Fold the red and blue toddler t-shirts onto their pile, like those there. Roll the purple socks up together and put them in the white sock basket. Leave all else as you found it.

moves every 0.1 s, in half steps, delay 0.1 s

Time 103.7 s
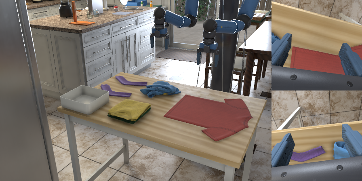C525 R539634714500600500588500452094e598598762 L603642643500600500588500452094e667590691

hold
B501500500
B504499500
B509498500
B514498500
R497502497 B518497500
B521496500
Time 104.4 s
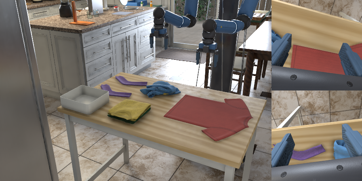C525 R537633711500600500588500452094e596598759 L602641641500600500588500452094e665590688

B524495500
B528495500
B531495500
B533495501
B534494501
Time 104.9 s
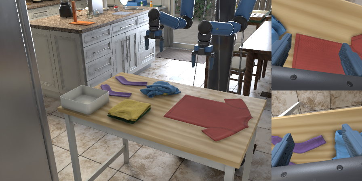C525 R527634699500600500588500452094e585598745 L591642628500600500588500452094e654590674

B536493500
B537493500
B538494500
B537494500
B537493500
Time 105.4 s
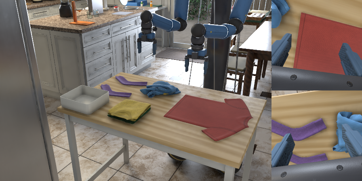C525 R514634682500600500588500452094e572598729 L578642612500600500588500452094e641590658

B536493500
B534494500
B532495500
B529495501
B526495501
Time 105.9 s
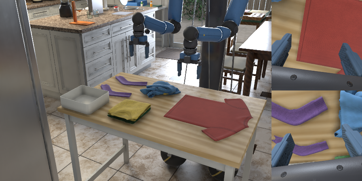C525 R502634667500600500588500452094e560598714 L566642597500600500588500452094e629590643

B523496500
B520497500
B516497500
B511498500
B507499500
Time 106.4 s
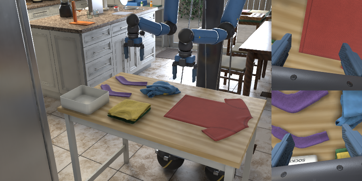C525 R495634658500600500588500452094e554598707 L560642588500600500588500452094e623590636

hold
hold
hold
hold
hold
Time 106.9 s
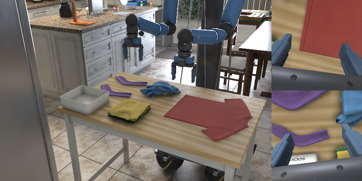C525 R494634657500600500588500452094e553598706 L559642587500600500588500452094e622590635

hold
hold
hold
hold
hold
